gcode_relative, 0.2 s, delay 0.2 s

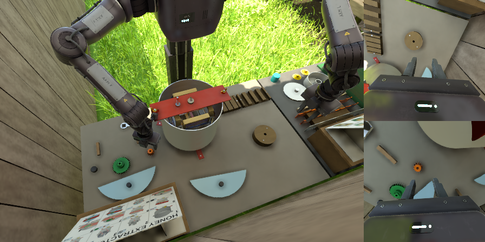R 445 -323 137, -1 1 -100, 61 80 0, 45. L 603 314 325, 0 0 -100, 99 16 0, 39. Base. Camera 841 -281 945, -50 15 -85, 31 95 -1

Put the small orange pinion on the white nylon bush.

T1 G91 G1 X-6.2 Y-3.7 Z-25.6 A0.0 B0.1 C-0.3 S45.2
